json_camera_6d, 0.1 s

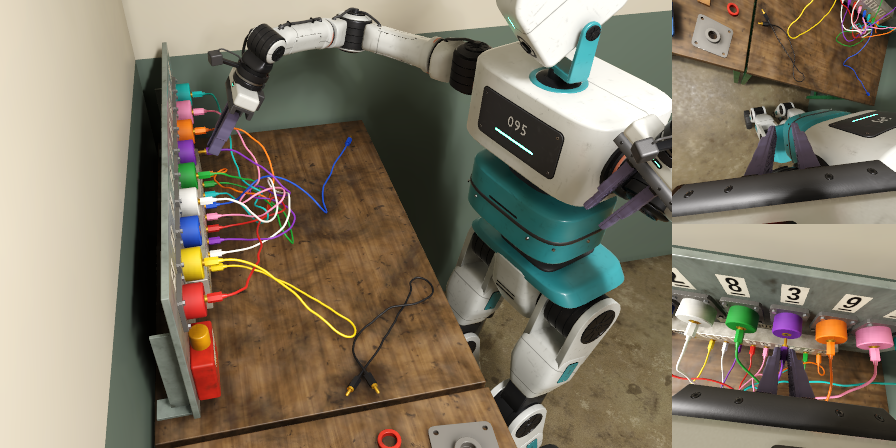R -266 -171 1328, -50 72 48, -20 -64 74, 14. L 421 -20 963, -23 47 85, -48 -82 32, 28. Base. Camera 953, 0 -76 -65
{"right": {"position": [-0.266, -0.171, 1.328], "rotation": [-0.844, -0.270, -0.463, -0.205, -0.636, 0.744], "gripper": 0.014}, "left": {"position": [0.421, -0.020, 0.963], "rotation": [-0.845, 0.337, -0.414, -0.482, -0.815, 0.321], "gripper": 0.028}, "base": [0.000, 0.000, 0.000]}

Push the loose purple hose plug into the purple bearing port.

{"right": {"position": [-0.274, -0.170, 1.327], "rotation": [-0.842, -0.272, -0.465, -0.205, -0.636, 0.744], "gripper": 0.000}, "left": {"position": [0.422, -0.020, 0.963], "rotation": [-0.846, 0.337, -0.414, -0.482, -0.815, 0.320], "gripper": 0.029}, "base": [0.000, 0.000, 0.000]}
